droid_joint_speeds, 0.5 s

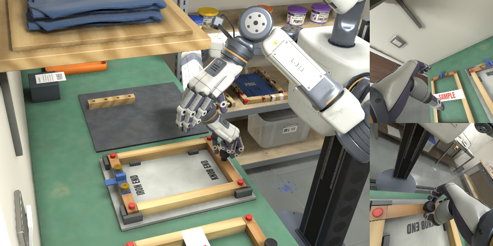R joints 84 24 -92 96 120 -78 -81, 404 0 76, 0 0 -100, -85 52 0, 36, tips 15 21 124, 24 72 126, 6 72 125, -10 40 66, -21 39 60. L joints 111 41 -71 84 71 -102 50, 611 254 412, 0 0 -100, -97 -24 0, 96, tips 15 12 123, 21 -106 124, 4 -106 125, -13 -107 122, -28 -104 102. Torso joints 627. Base. Camera 946 982 924, -31 -77 -56, -94 35 5

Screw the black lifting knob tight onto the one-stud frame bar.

[0.14, -0.50, -0.16, -0.31, -0.09, -0.83, -1.41, 0.73, 0.000, 0.010, 0.000, 0.000, -0.012, 0.000, 0.000, -0.008, 0.000, 0.000, 0.000, 0.000, 0.000, 0.000, 0.000, 0.01, -0.01, 0.00, -0.01, 0.00, -0.01, -0.01, 0.00, 0.000, 0.000, 0.000, 0.000, 0.000, 0.000, 0.000, 0.000, 0.000, 0.000, 0.000, 0.000, 0.000, 0.000, 0.000, -0.006, 0.000, 0.000, 0.000]
